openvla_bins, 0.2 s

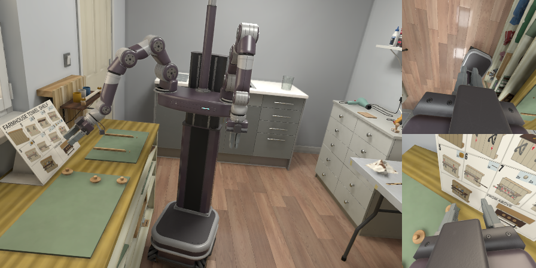R -638 26 1386, -68 70 -21, -62 -39 68, 56. L 151 51 1329, -10 93 37, -100 -9 -4, 13. Base. Camera 739, 10 -93 -37

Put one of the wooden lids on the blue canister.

132 159 110 153 134 97 152 128 128 128 128 128 128 36 128 128 128
